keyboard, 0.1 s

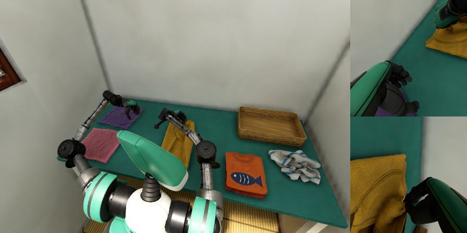R 24 778 893, 69 73 2, -17 13 98, 0, tips 14 50 119, 22 57 126, 5 57 125, -13 50 122, -28 52 110. L -292 687 882, 1 100 1, -61 1 -79, 44, tips 15 -17 125, 21 -76 125, 4 -76 125, -13 -76 121, -28 -79 109. Base. Camera 1651, -2 62 78, 100 4 0

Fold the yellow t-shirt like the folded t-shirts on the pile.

R> a6 f8 w2 k1 q1 l2
